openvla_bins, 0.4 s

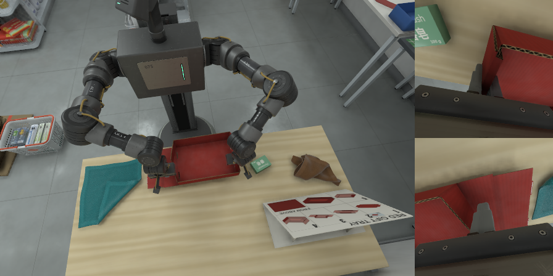R -191 174 926, 1 36 93, -99 15 -5, 0. L 139 110 976, -2 21 98, -99 15 -5, 9. Base. Camera 995, -2 -45 -89

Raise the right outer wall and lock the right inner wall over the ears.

122 126 130 128 134 125 93 128 128 128 128 128 128 9 128 128 128
